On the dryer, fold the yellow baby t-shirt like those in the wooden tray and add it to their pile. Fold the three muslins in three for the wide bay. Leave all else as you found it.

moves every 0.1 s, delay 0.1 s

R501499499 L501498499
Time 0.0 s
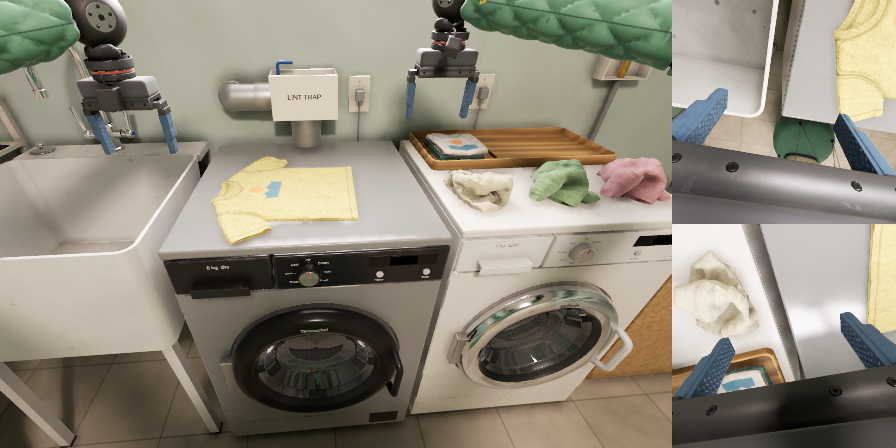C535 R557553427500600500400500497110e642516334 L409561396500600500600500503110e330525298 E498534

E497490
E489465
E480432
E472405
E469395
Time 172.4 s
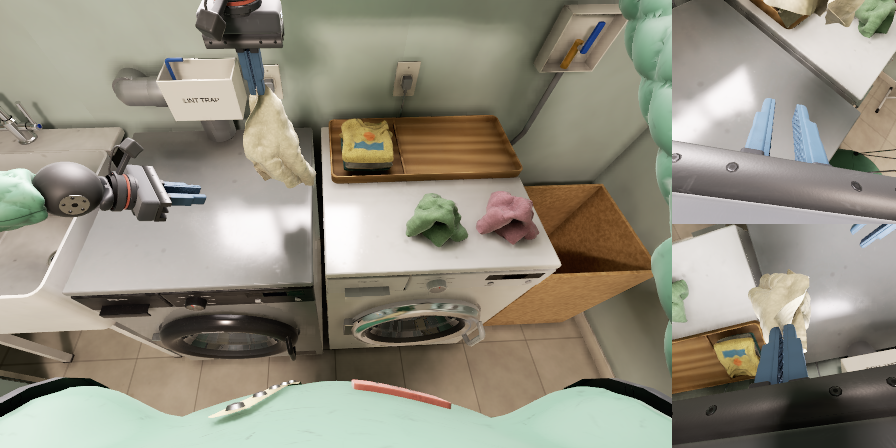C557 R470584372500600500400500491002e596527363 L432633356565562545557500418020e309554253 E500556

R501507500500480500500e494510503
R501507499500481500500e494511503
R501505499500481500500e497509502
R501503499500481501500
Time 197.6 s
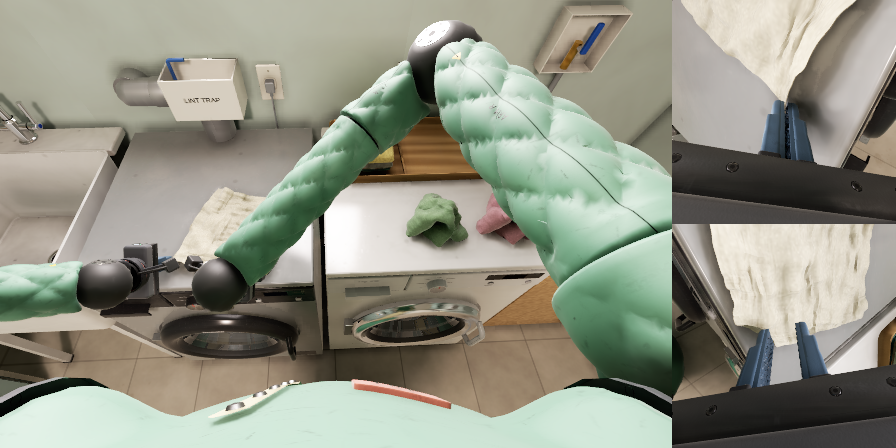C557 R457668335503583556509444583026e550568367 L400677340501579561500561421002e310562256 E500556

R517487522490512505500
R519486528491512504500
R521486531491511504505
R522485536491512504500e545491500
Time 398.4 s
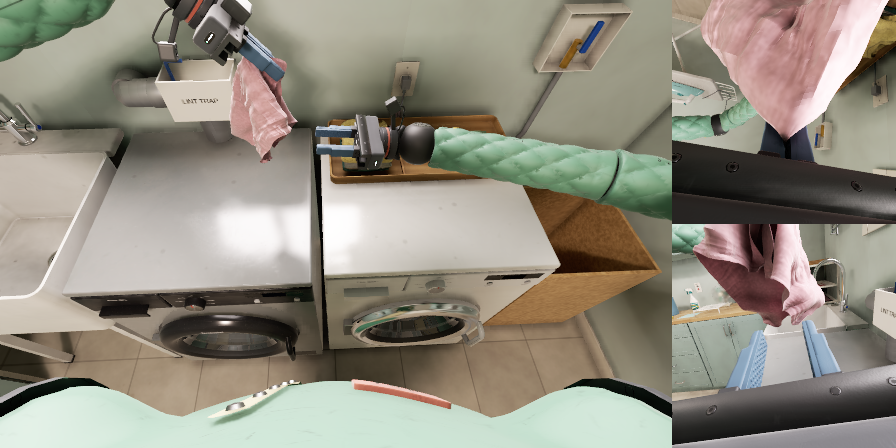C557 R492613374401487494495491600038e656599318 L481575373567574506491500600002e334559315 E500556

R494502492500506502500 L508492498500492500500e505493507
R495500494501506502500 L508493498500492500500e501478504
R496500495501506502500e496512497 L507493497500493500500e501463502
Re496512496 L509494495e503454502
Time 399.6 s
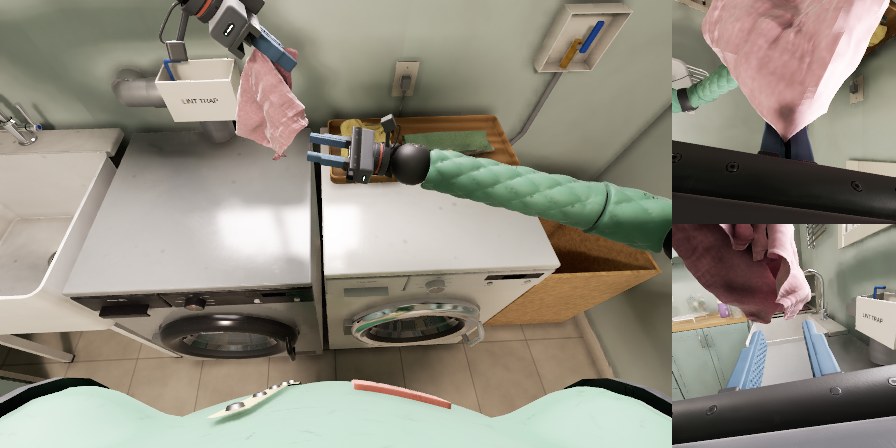C557 R489614372402483507509490599038e655611311 L485571373565574517475500597002e336512310 E500556

hold
hold
hold
hold
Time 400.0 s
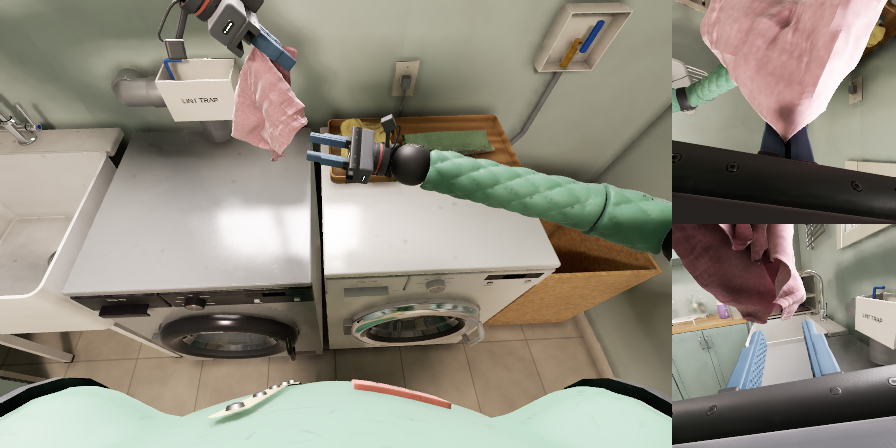C557 R489614372402483508509491599038e655611311 L485571373565574517475501597002e336512310 E500556

hold
hold
hold
hold
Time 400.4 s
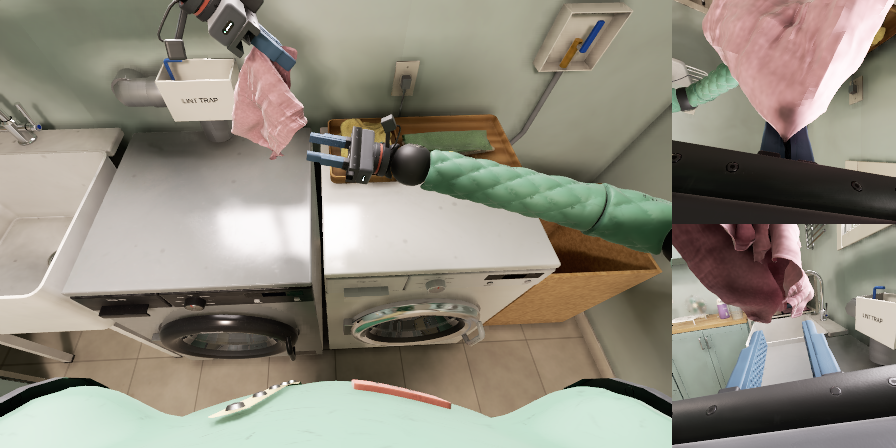C557 R489614372402483508510491599038e655611311 L485571373565574517475500597002e336512310 E500556

hold
hold
hold
hold
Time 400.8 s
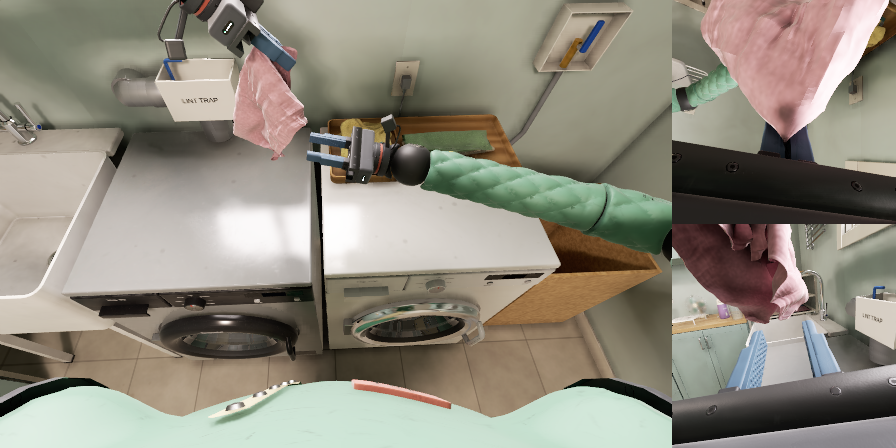C557 R489614372402483508509491599038e655611311 L485571373565574517475500597002e336512310 E500556

hold
hold
hold
hold
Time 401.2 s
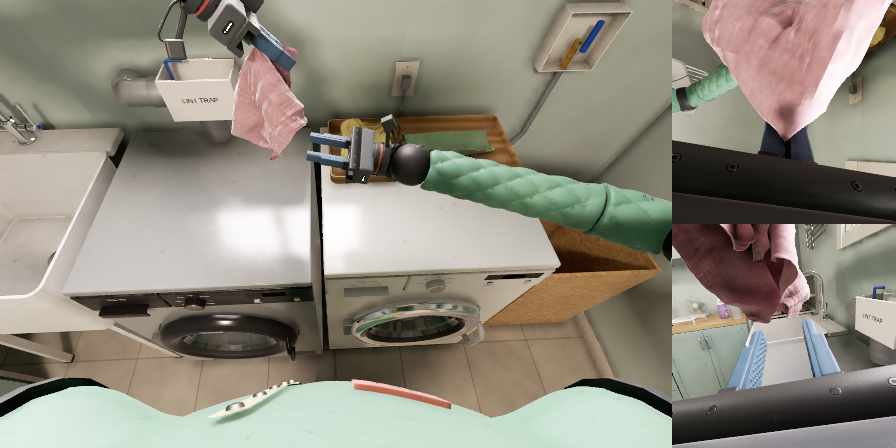C557 R489614372402483508509491599038e655611311 L485571373565574517475500597002e336512310 E500556

hold
hold
hold
hold
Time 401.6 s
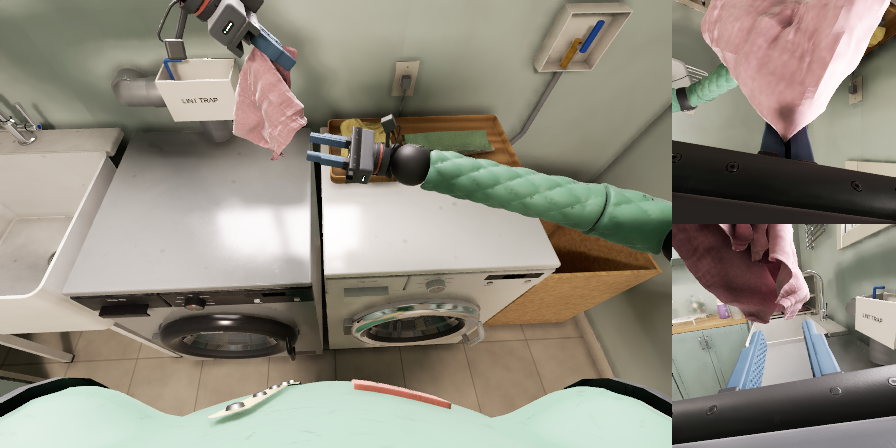C557 R489614372402483508509491599038e655611311 L485571373565574517475500597002e336512310 E500556

hold
hold
hold
hold
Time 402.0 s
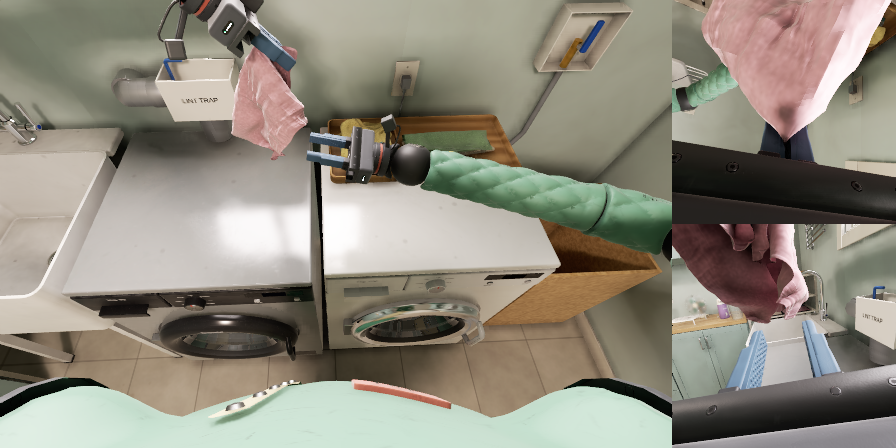C557 R489614372402483508509491599038e655611311 L485571373565574517475500597002e336512310 E500556

hold
hold
hold
hold
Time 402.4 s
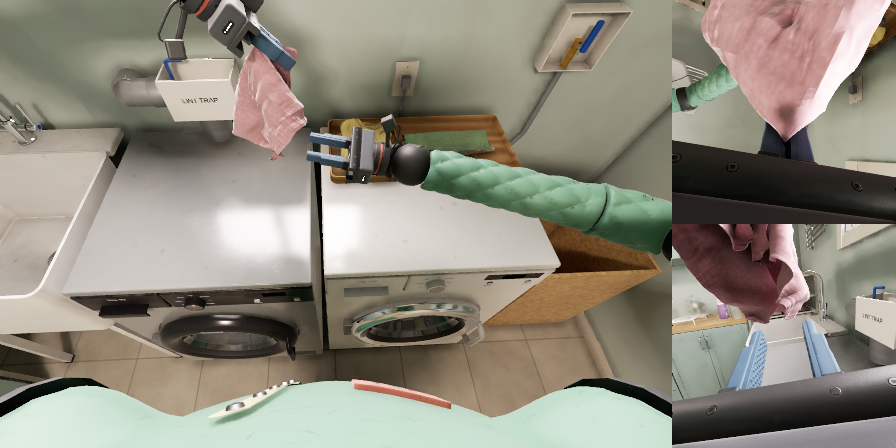C557 R489614372402483508509491599038e655611311 L485571373565574517475500597002e336512310 E500556

hold
hold
hold
hold
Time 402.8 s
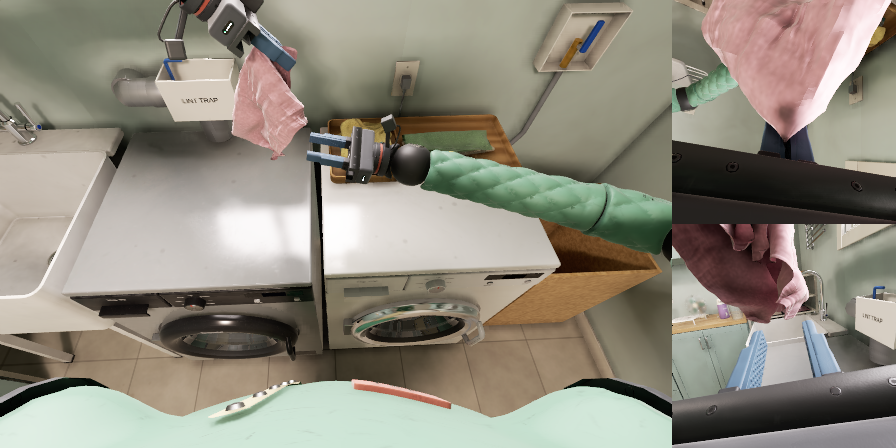C557 R489614372402483508509491599038e655611311 L485571373565574517475500597002e336512310 E500556

hold
R497498501500501500500
R493497503500503500500
R488495504500503500500
R485494505500503500500
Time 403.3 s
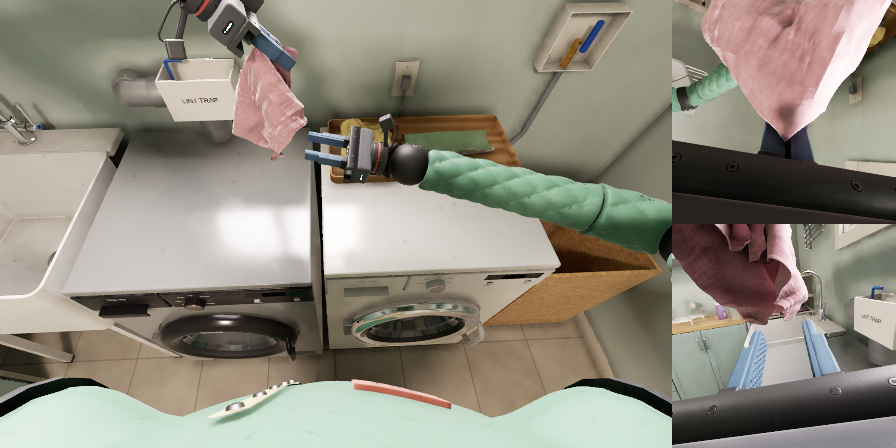C557 R487613373402483510512491599038e653613312 L485571373565574517475500597002e336512310 E500556

R483494505501503500500
R483495505500504500500
R484495504
R485495502500501500500
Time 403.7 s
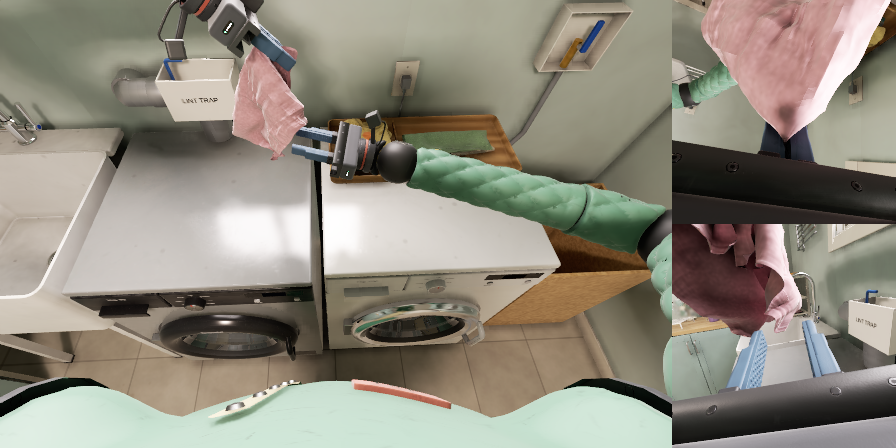C557 R481612375402483514516491598038e648617314 L485571373565574517475500597002e336512310 E500556

R486496501
R485495501
R486496501
R488496500e488498512
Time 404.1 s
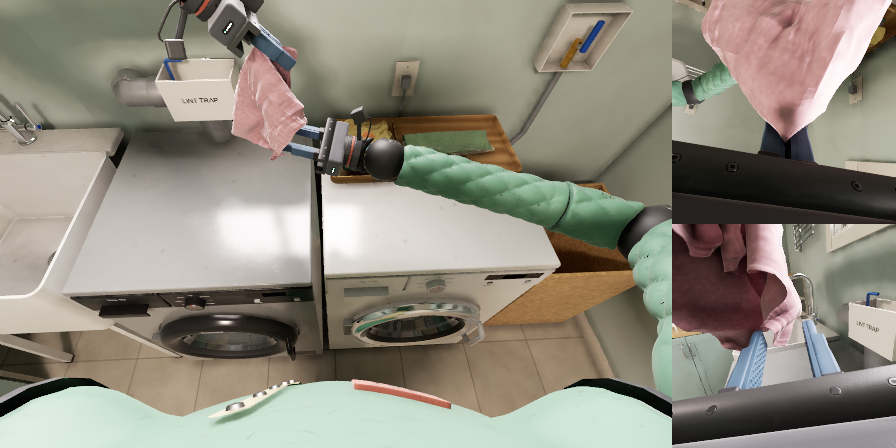C557 R473610377403483515516491598038e642619319 L485571373565574517475500597002e336512310 E500556

R491497499e491497510
R495497500e493498507
Re495500504 L501499498
hold
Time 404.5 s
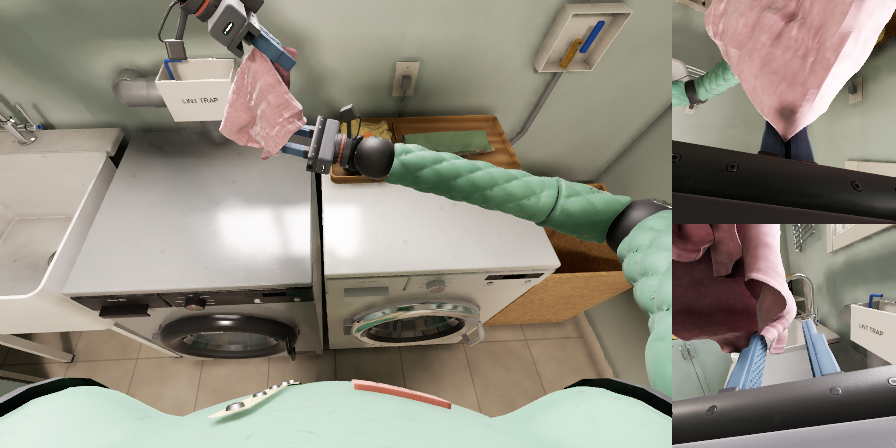C557 R470610377403483515516491598038e640618321 L485571373565574517475500597002e337512310 E500556

hold
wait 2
R500499497500500500482
R500499495500500500462
R500499494
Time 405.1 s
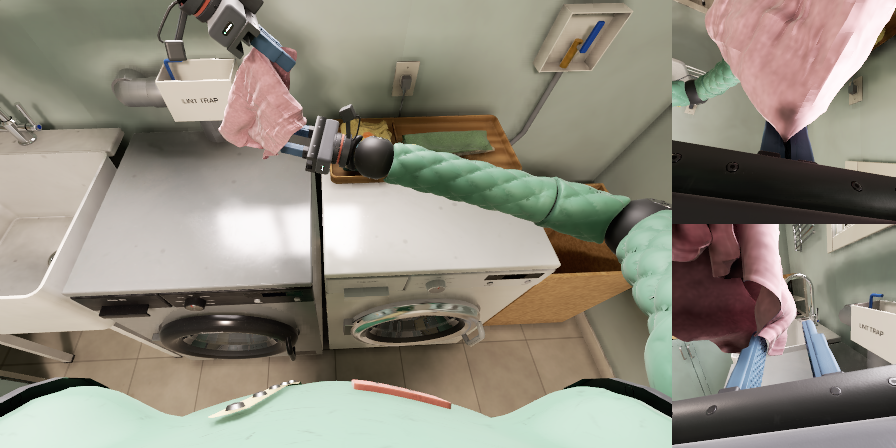C557 R469610377403483515516491598019e640619320 L485571373565574517475500597002e336512310 E500556

hold
R501499497
hold
hold
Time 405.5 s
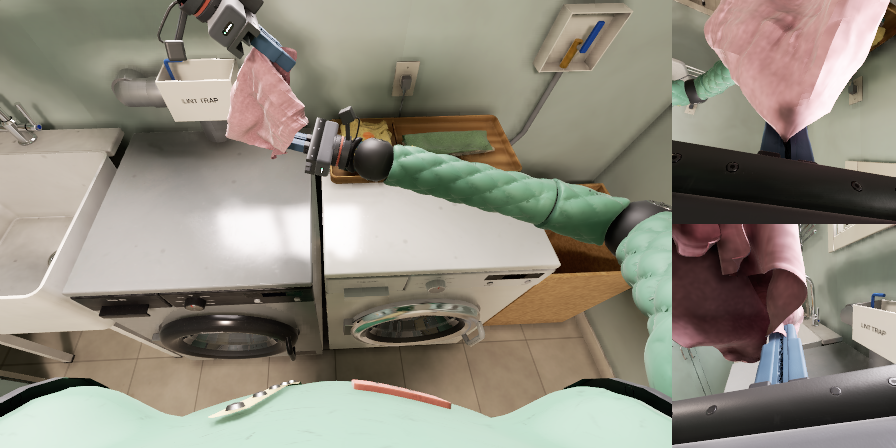C557 R469610376403483515516491598002e640619320 L485571373565574517475500597002e336512310 E500556

hold
hold
hold
hold
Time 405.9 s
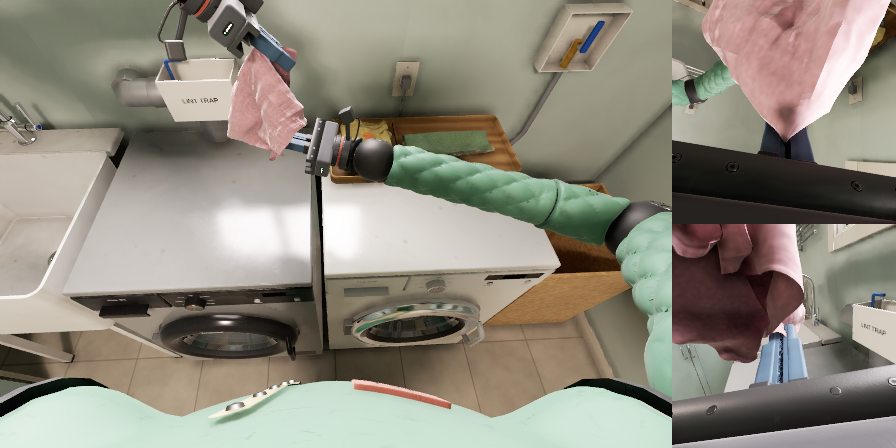C557 R469610376403483515516491598002e640619320 L485571373565574517475500597002e336512310 E500556

hold
hold
hold
hold
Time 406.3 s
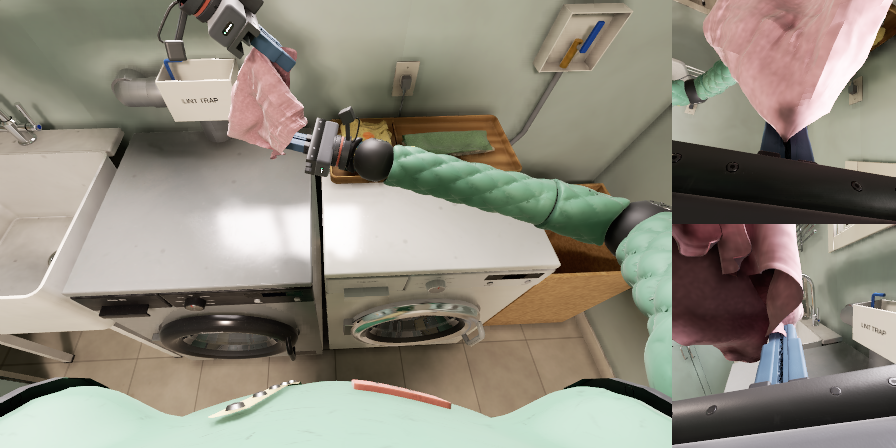C557 R469610376403483515516491598002e640619320 L485571373565574517475500597002e336512310 E500556

hold
hold
hold
hold
hold
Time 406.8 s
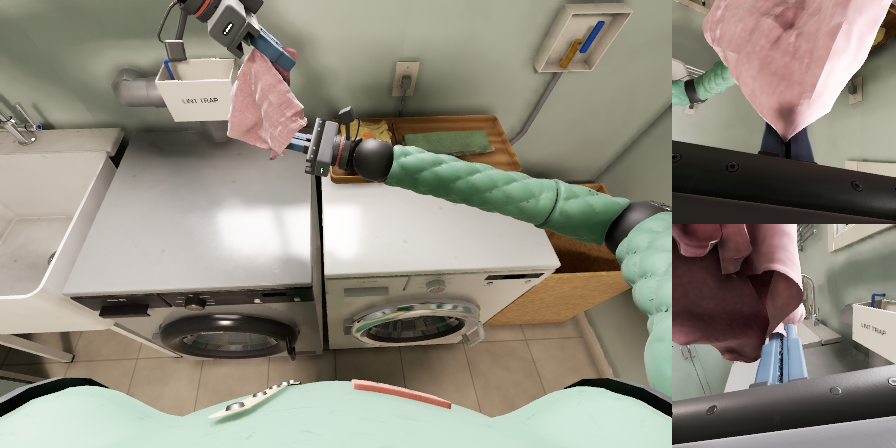C557 R469610376403483515516491598002e640619320 L485571373565574517475500597002e336512310 E500556

hold
R501498499500499500500
R501498498500494498500 L500499498501503500500
R501498497499489497500 L499499498501505501500
R501497497499486496500 L496499499500507501500
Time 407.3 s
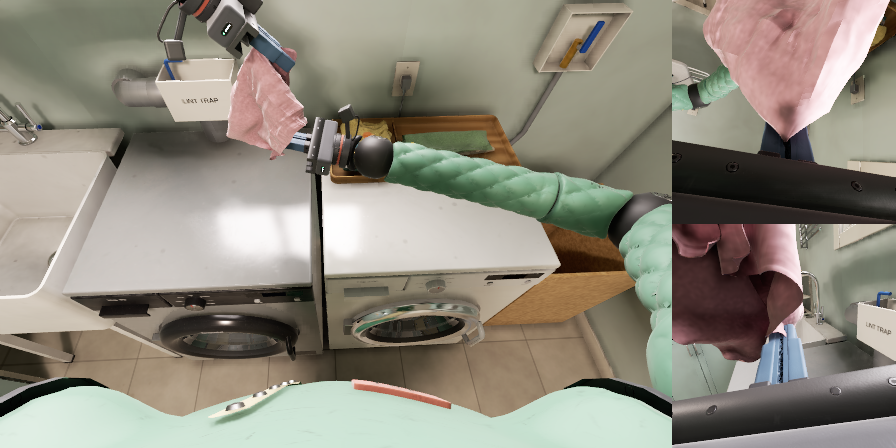C557 R469610376402485510511491599002e640616322 L484572373565574515477500597002e336512310 E500556

R502497498498485495500 L493499498500507501500
R503495499498484495500 L490500498500507501500
R503495499499485495500 L488500498500507501500
R504494498499485496500 L486500499500507501500
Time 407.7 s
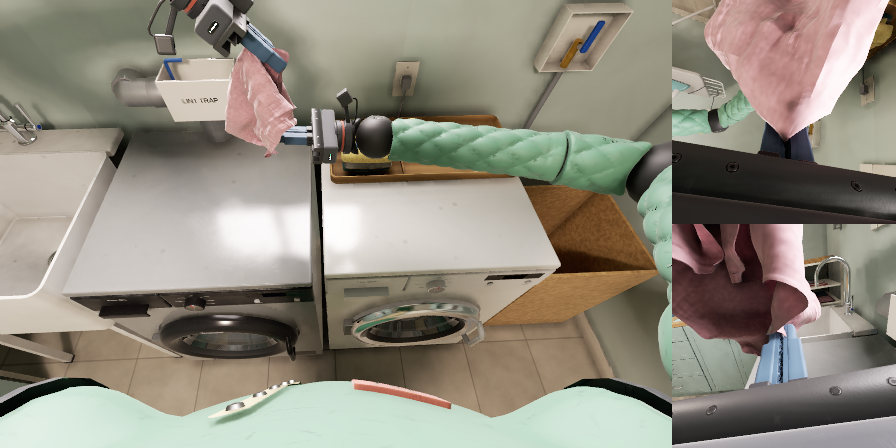C557 R470609375401491487487494599002e640593335 L480572372565575508488499599002e334517308 E500556

R504493498499485496500 L485500499500507501500
R505493499498485495500 L484500499500507501500
R505492498499485495500e482468521 L482500499500507501500
R505492498499485496500e482471519 L480501500500507501500
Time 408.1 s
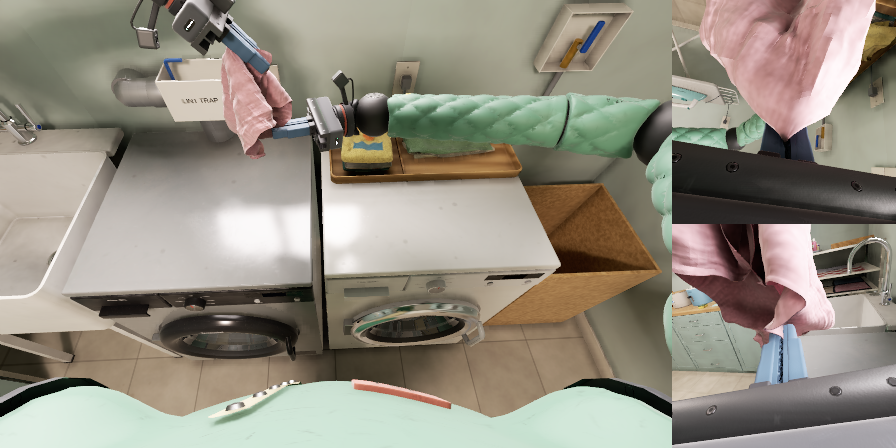C557 R471607375405496469469497595002e637582341 L474572373565576502497499600002e331521306 E500556

R504491498499485495500 L479501500500507501500
R504492498500490492500 L479501499500507501500
R504491498502494489500 L479500499500507501500e496507496
R505490497503496488500 L479500499500507501500e497506497
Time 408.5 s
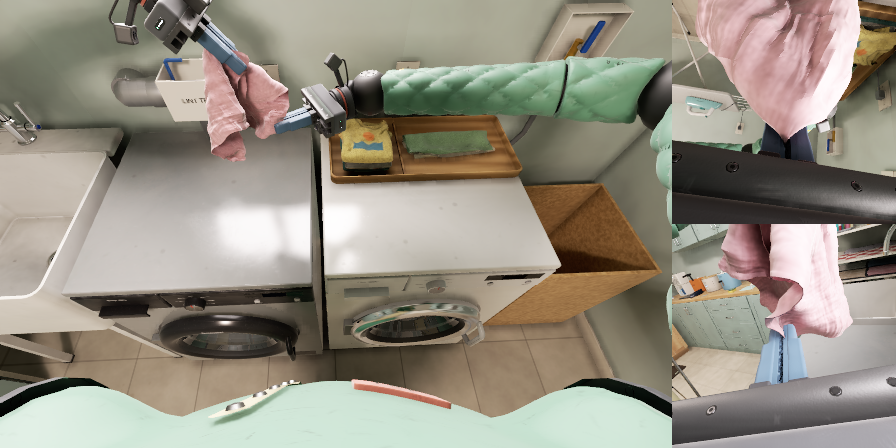C557 R473604374412507453453502588002e632565348 L464574373564577495508500600002e327526300 E500556

R506487498504496487500 L479500499500507501500e497506497
R506486499504496486500 L479501500500507501500
R505485499503496486500 L479501500500507501500
R505486499503497487500 L480501500500507501500
